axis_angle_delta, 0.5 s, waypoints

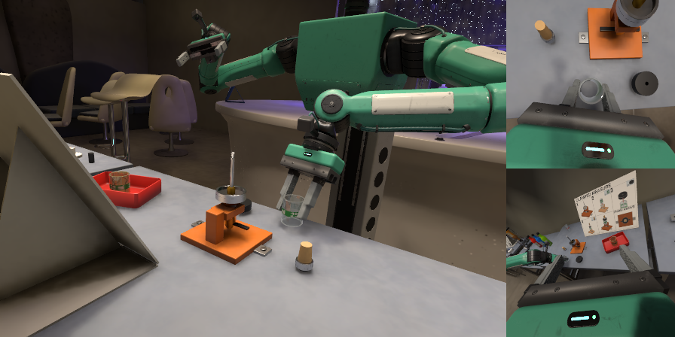R 537 -165 324, 69 63 -36, 57 -77 -28, 110. L 586 292 38, 48 5 -88, 9 -100 0, 41. Camera 1006 665 275, -62 -74 -28, -78 63 6

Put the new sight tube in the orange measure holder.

right position: 0.0 0.0 0.0
left position: 9.0 -2.1 17.3; rotation: -0.18 0.01 -0.98 2.3; gripper: 3.6
